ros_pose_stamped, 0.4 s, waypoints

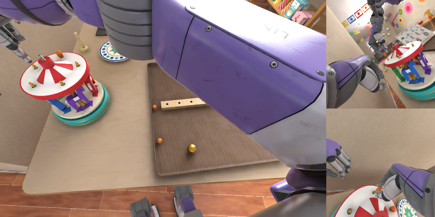R 602 256 959, 0 0 -100, 82 57 0, 3, tips 15 34 124, 16 59 126, 6 45 63, -10 43 56. L 518 362 909, 43 -24 -87, -76 42 -50, 10, tips 15 -34 125, 21 -60 126, 4 -59 125, -12 -60 122. Base. Head -18 59. Camera 174 -21 1205, 48 -16 -86, -31 -95 0
right_pose: {position: {x: 0.6018, y: 0.2564, z: 0.9586}, orientation: {x: -0.462, y: -0.887, z: 0.000, w: 0.001}}
right_gripper: {position: 0.0034}
right_thumb: {thumb_x: 0.0153, thumb_y: 0.0336, thumb_z: 0.1244}
right_index: {index_x: 0.0157, index_y: 0.0589, index_z: 0.1256}
right_middle: {middle_x: 0.0062, middle_y: 0.0451, middle_z: 0.0634}
right_ring: {ring_x: -0.0104, ring_y: 0.0427, ring_z: 0.0559}
left_pose: {position: {x: 0.5183, y: 0.3624, z: 0.9087}, orientation: {x: -0.488, y: 0.834, z: -0.222, w: 0.130}}
left_gripper: {position: 0.0102}
left_thumb: {thumb_x: 0.0147, thumb_y: -0.0342, thumb_z: 0.1245}
left_index: {index_x: 0.0210, index_y: -0.0595, index_z: 0.1257}
left_middle: {middle_x: 0.0041, middle_y: -0.0593, middle_z: 0.1250}
left_ring: {ring_x: -0.0124, ring_y: -0.0603, ring_z: 0.1217}
base: {forward: 0.0000, left: 0.0000, turn_left: 0.000}
head: {pan: -0.318, tilt: 1.036}

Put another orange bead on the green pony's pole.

right_pose: {position: {x: 0.6036, y: 0.2564, z: 0.9539}, orientation: {x: -0.460, y: -0.888, z: -0.003, w: 0.002}}
right_gripper: {position: 0.0000}
right_thumb: {thumb_x: 0.0162, thumb_y: 0.0449, thumb_z: 0.1213}
right_index: {index_x: 0.0178, index_y: 0.0486, index_z: 0.1217}
right_middle: {middle_x: 0.0062, middle_y: 0.0451, middle_z: 0.0632}
right_ring: {ring_x: -0.0103, ring_y: 0.0427, ring_z: 0.0558}
left_pose: {position: {x: 0.5184, y: 0.3622, z: 0.9088}, orientation: {x: -0.488, y: 0.834, z: -0.222, w: 0.130}}
left_gripper: {position: 0.0105}
left_thumb: {thumb_x: 0.0146, thumb_y: -0.0339, thumb_z: 0.1243}
left_index: {index_x: 0.0210, index_y: -0.0597, index_z: 0.1257}
left_middle: {middle_x: 0.0041, middle_y: -0.0596, middle_z: 0.1250}
left_ring: {ring_x: -0.0125, ring_y: -0.0607, ring_z: 0.1218}
base: {forward: 0.0000, left: 0.0001, turn_left: 0.000}
